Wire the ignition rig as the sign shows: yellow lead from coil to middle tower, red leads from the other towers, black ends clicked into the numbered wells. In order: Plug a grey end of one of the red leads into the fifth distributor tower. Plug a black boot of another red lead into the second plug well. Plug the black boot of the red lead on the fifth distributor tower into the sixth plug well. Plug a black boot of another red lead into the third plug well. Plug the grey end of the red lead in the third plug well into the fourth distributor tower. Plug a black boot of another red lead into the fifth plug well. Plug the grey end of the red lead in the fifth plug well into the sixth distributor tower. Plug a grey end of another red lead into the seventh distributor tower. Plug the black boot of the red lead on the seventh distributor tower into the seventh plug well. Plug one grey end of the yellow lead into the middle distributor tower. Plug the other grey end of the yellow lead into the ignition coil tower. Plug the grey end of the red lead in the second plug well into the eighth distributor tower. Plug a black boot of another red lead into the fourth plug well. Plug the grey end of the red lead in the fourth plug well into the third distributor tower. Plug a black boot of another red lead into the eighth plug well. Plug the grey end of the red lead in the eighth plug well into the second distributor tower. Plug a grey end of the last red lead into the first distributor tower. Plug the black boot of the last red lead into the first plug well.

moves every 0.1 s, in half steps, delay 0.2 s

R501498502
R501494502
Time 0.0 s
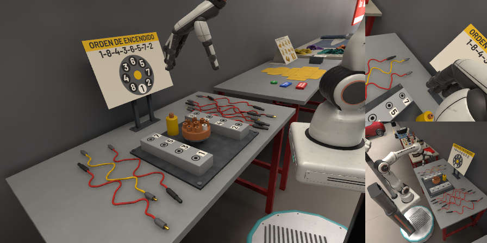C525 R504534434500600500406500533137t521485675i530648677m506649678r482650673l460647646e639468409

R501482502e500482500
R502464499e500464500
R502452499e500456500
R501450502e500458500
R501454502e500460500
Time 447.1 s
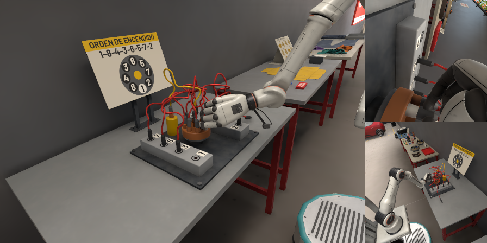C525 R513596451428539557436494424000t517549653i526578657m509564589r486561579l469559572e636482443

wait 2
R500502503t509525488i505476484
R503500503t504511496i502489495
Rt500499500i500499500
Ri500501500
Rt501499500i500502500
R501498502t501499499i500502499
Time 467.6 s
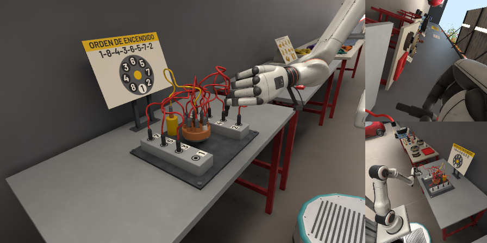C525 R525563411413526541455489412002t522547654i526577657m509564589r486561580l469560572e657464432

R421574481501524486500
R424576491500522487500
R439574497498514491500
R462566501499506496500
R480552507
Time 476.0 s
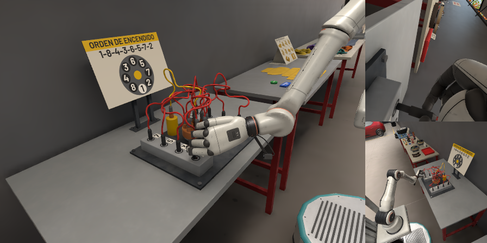C525 R500597409426536558435487425002t523547654i526577658m509564589r486562579l468560572e632494420

R502488499t505524489i505476484m500501498r500501499l500501499
R501494502t504520491i504479487m500501497r500501497l500501498
Rt504516494i504483490
Rt503514494i503484491m500500499r500500499l501500500
R503498500m500499501r500500501
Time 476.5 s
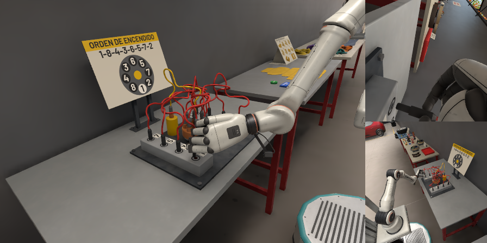C525 R500595409426536558435488425003t523547654i526577658m509565587r486562577l468561570e632492421

hold
Rt503515494m500500502r499499501l501499502
R504500499503500495500
R503502497508500488500
R503502497508500491500t503516493i503483489
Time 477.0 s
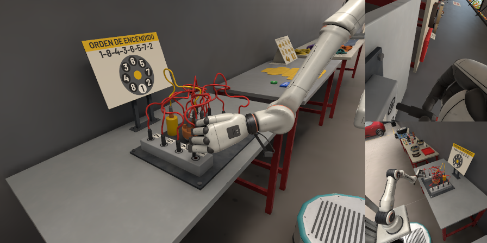C525 R501595409427536558435489425003t523547655i526577658m509565588r485561579l468560572e632492420

R503504500t503519491i504480487m500499501
R503508500t504520491
R503508500t503516493i500484490m500500499r500501499
R503506500t504515494i502485491m500500499r500501500
Rt504516493i502484490
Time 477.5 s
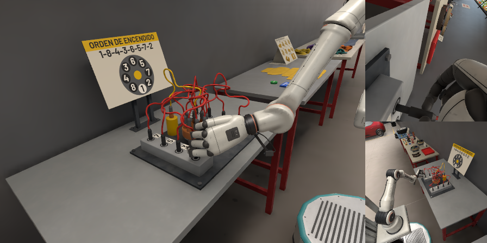C525 R501597409429537559434495425002t522547655i527577658m509564589r485561579l468560572e632493420

Rt505519492i501481488m500500501
Rt505522489i497479485
Rt507525488i501476484
Rt508528485i505474482
Rt508529484i506473481
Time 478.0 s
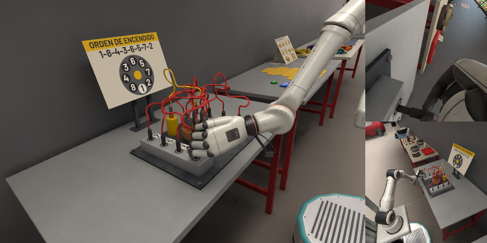C525 R501598409429537559434495425002t521547655i527576657m509564589r485562579l468560572e632493420

R501498502t509531483i506472480
R501492502
R501486502t508529485i506473482
R504484502t507525488i505477485m500501498r500500498l500501499
R504488502t506521490i504481488m500501497r500501497l500501498
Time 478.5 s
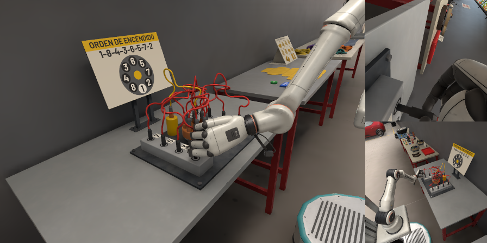C525 R501596409429537559435495425002t522547655i526576657m509564589r485562579l468560572e633492420

Rt506517493i503484491
Rt505515493i503486492m500499500r500500499l501500500
Rr500500501l501499501
hold
Ri501485491m500500502r500500501l501499501
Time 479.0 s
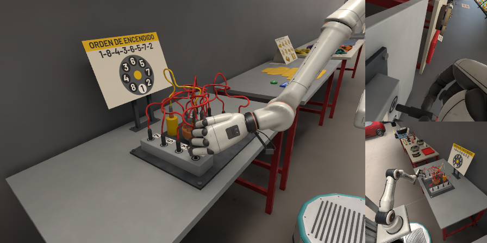C525 R501595409429537559435495425002t523547655i528577658m509564587r486562577l468560570e633491420

hold
hold
R502498499498500501500
R503498497497500503500
R504502499
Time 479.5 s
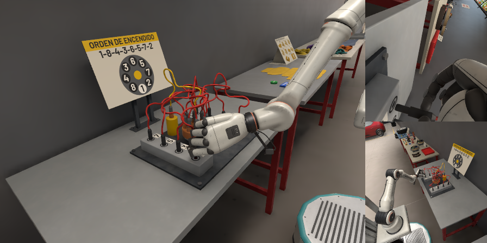C525 R501595409429537559434494425003t524547655i530576658m509564589r486562579l468559571e633491420

R503508500
R501510502
R501508502
hold
R504500502
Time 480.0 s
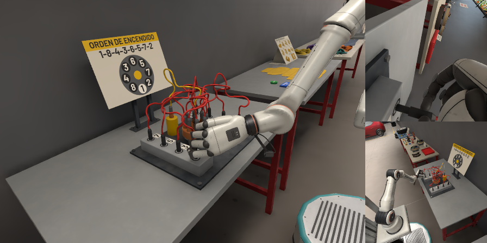C525 R501598409428537559435493425003t524547655i530576658m509564589r486562579l468559571e632493420

Rt505519491i500482489l501500501
Rt505517492i500484490
Ri501485491
hold
Rt504519491i503484490
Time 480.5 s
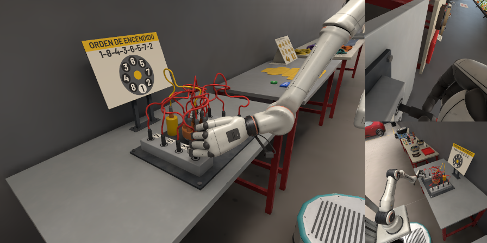C525 R501598409428537559435493425003t524547655i526576657m509564589r486562579l469559572e632493420

R502498499t505523488i505480487
R503502497498500501500t505526487i504477485
R503508497t504523488i502479486
R503508497t505526487i505477485
R502508499t506529485i506475483
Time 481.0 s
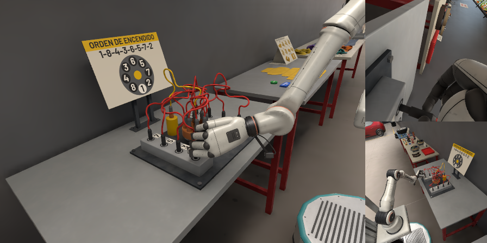C525 R501599409428537559435493425003t524547655i526576658m509564589r486562579l469559572e632494420

R502510499t506531482i506472480
R502512499
R502514499
R502514499i506472480
R503514500
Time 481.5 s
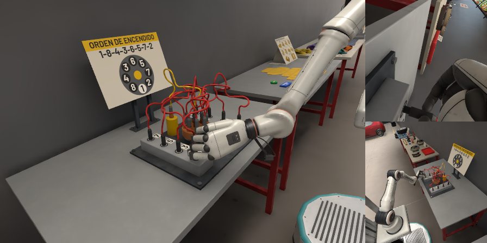C525 R501601408428537559435493425002t524547655i527576658m509564589r486562579l469559572e631495419

R502496499
hold
hold
hold
hold
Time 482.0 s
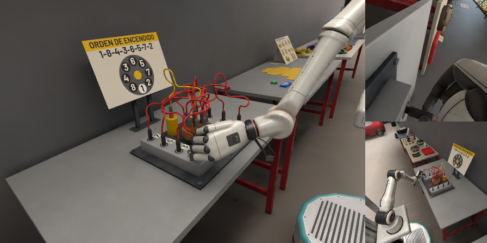C525 R501602408428537559435493425002t524547655i526576658m509564589r486562579l469559572e631495419

hold
Rt503518491i503483490
R502496499t500502499i500498499
Rt500499500i500501500
R501498502t500498500i499502500
R501496504t500498500i499502500
R499496508t500498500i499503500
R498494510t500493500i498512499m500498505r500499502l500499502
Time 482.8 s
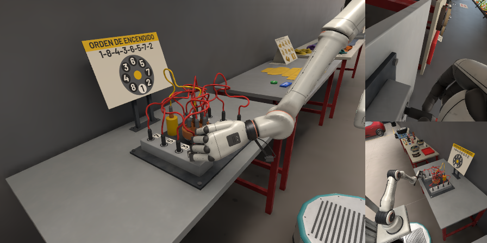C525 R501601408428537559435493425006t524544655i526578658m509564589r486562579l469559572e631495419

R498494510t500494499i498513498m500499508r500497509l501497508
Rt500498499i499509498m500499508r500498506l501498505
Rt500503499i500501499m499500509r500497509l502497505
Rt500505500i500498500m499500508r500498506l501498504
Rt500505500m500500503r500498506l501498504
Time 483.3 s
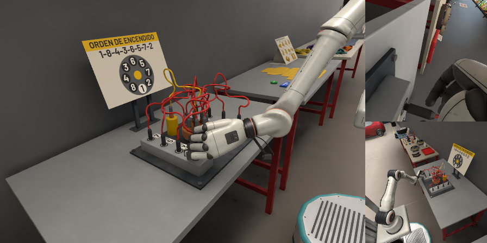C525 R500601410428537559435493425016t524540654i525591656m509562598r486559587l469556578e631495420

Ri500498500m500500504r500500504l500500505
Rt501503500i501495500
Rt501503500
Rt500503500i500495500m500500501
Rt500498500i500495500
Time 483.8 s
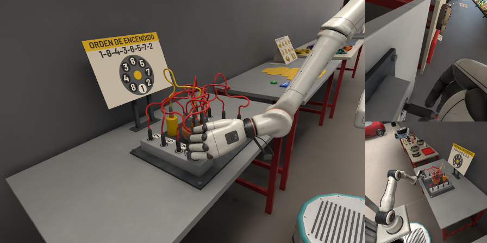C525 R500601410428537559435493425008t524546655i525586657m509562605r486557594l470555585e631495420

Ri500495500
Ri501495500
Ri501494500
Rt500505499i500497498r500500499l501501499
Rt501514495i502490493m500500497r500500497l501501497
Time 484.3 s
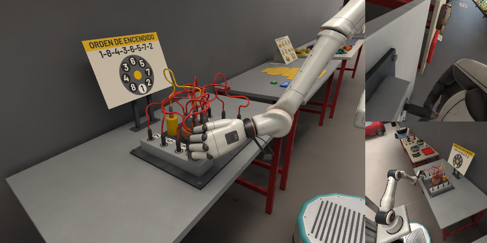C525 R500601410428537559435493425006t524544655i526580657m509562605r486557594l470555585e631495420

Rt503524489i504481487m500499495r500500496l501501496
Rt504529485i506475483r500500496l501500496
Rm500500495r500500496l501501496
Rt504528486i506474483m500500495r500500496
Rr500501496l500501497
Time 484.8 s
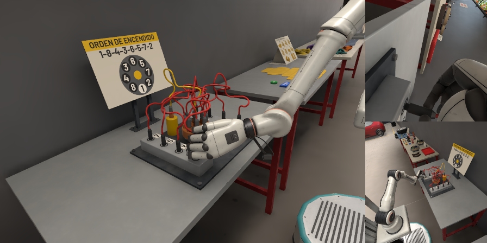C525 R500601410428537559435493425001t524549653i526579656m509561599r486557588l470557579e631495420

Rm500500496r499501496l500501497
Rm500500496r499501496l500501497
hold
R503502500m500501496r500501496l500501497
R503506500
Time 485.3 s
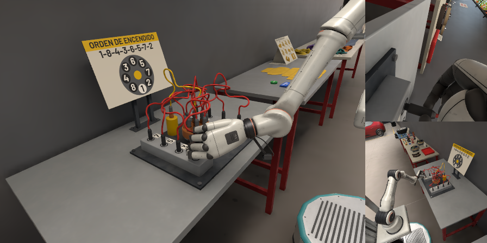C525 R500601410428537559435493425000t524549653i526579656m509561592r486558583l469558575e631495420

R503510500
R504514502m500502498r499502499
R505518503
R505522506
R505524506
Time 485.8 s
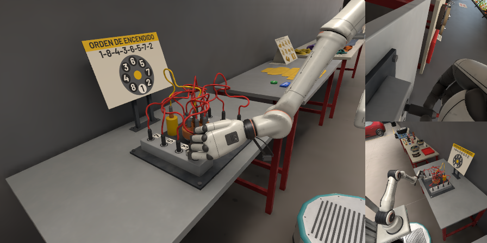C525 R500601410428537559435492425002t522549653i526579656m509564589r485560580l469559573e630496420

R507528505
R507524505
R507524505
R508528506
R508532506
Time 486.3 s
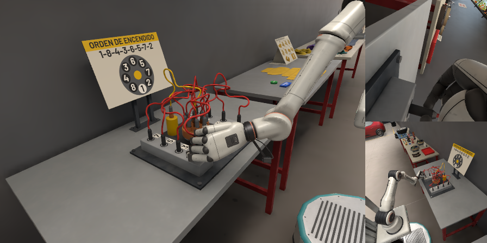C525 R500603410428537558435491425002t522549653i526579655m509564589r485560580l469559573e629497420

R508536506
R509538508
R509540508
R509544508
R511546509
